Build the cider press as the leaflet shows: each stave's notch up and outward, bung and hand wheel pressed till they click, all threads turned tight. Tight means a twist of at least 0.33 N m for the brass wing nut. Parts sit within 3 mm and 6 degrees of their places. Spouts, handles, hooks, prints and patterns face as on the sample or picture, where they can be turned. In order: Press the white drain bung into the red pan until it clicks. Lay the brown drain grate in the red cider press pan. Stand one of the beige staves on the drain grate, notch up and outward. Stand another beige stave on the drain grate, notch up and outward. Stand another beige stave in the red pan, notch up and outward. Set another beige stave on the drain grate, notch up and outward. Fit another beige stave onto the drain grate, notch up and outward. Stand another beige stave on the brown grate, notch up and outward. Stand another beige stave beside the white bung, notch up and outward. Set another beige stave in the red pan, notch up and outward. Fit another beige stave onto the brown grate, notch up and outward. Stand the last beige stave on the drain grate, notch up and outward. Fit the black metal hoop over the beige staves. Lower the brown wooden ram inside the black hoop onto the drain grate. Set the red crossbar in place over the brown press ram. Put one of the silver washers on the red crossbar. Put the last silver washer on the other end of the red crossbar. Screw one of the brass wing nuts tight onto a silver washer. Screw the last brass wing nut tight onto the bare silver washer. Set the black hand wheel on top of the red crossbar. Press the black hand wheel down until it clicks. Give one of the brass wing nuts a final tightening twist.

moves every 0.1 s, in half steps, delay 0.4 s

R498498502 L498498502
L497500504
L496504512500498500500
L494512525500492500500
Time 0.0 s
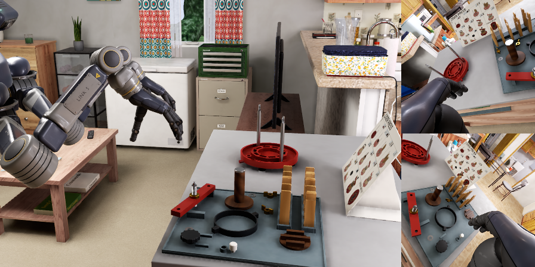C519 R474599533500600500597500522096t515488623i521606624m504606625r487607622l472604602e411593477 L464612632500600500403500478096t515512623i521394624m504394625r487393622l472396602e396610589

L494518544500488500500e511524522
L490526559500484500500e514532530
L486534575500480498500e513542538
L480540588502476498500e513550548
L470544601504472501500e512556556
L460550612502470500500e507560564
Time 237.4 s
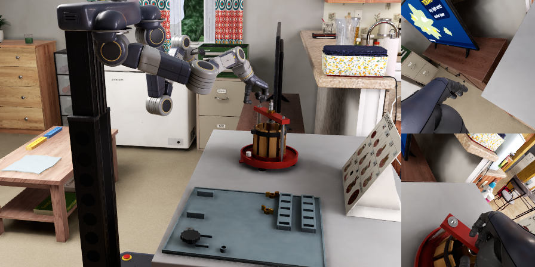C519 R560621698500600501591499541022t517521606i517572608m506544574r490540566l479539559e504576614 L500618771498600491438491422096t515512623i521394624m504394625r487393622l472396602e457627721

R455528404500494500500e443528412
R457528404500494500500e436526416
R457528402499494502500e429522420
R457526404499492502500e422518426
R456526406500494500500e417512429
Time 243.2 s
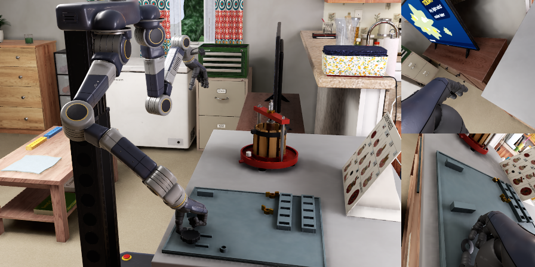C519 R495681548500600500573500568012t517528606i518565607m506544572r490540564l479539557e416595556 L500618771498600491438492422096t515512623i521394624m504394625r487393622l472396602e457627721

R498474501t500501499i500497499m500500497r500501498l500501499e492486492
R499472502m500500499r500502500e492486492
R499470502
R498480501m500500502l500500501
Rr500500501
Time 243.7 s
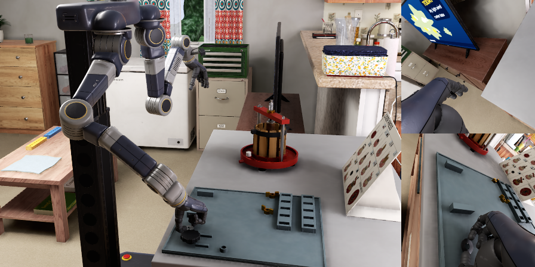C519 R495679548500600500573500568011t517528607i518565608m506544567r490540560l479539554e415593555 L501618770498600491437492422096t515512623i521394624m504394625r487393622l472396602e457627721

R499498502
hold
R499496502
R501480504
R505460511
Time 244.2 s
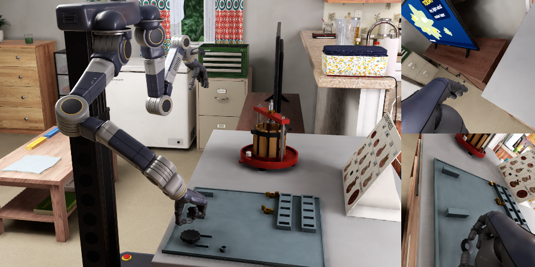C519 R495673548500600500573500568011t517528607i518565608m506544568r490541560l478540554e414590553 L500618770498600491438492422096t515512623i521394624m504394625r487393622l472396602e457627721

R518444528
R533436547e504468482
R544438563e517468479
R550448571e528474480
R554456579e538480481
R557460580e549482483
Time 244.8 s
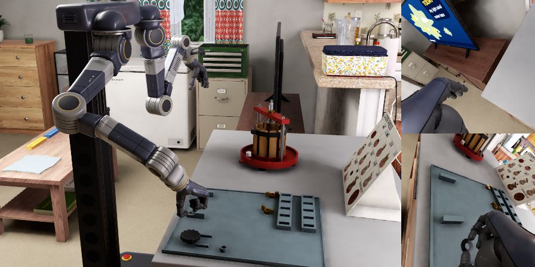C519 R497666551500600500573500568011t517528607i518565608m506544568r490541560l478540554e412587552 L500618770498600491438492422096t515512623i521394624m504394625r487393622l472396602e457627721

R557462580e556484485
R557464580e563484487
R557466580e570482489
R557468580e577482494
R557468582e581484499
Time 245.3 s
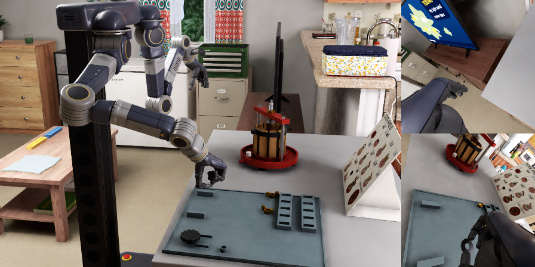C519 R511652570500600500573501568011t517528607i518565608m506544568r490541560l478540555e421580546 L500618770498600491437492422096t515512623i521394624m504394625r487393622l472396602e457627721

R557466582e582484505
R557466580e586480510
R557466580e588482518
R557466580e585484525
R557466580e585484531
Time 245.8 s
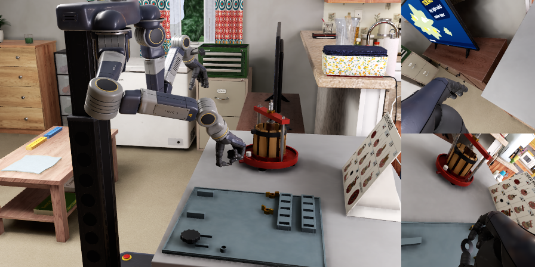C519 R528643592500600500573501568011t517528607i518565608m506544568r490541560l478540555e441575544 L500618770498600491438492422096t515512623i521394624m504394625r487393622l472396602e457627721

R557466580e585482537
R557468580e582482544
R557468580e578482549
R555466580e573484555
R554466579e571484562
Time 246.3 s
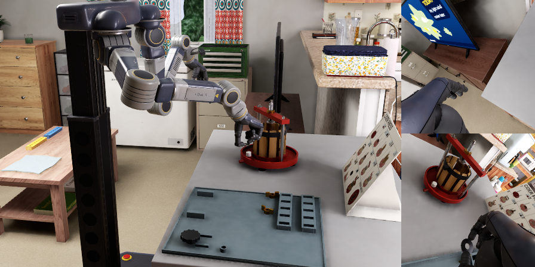C519 R544634614500600500573501568011t517528607i518565608m506544568r490541560l478540555e465570550 L500618770498600491438492422096t515512623i521394624m504394625r487393622l472396602e457627721

R556466578e565482565
R556468578e564486574
R557468580e556488578
R557474582e552486585
R557480580
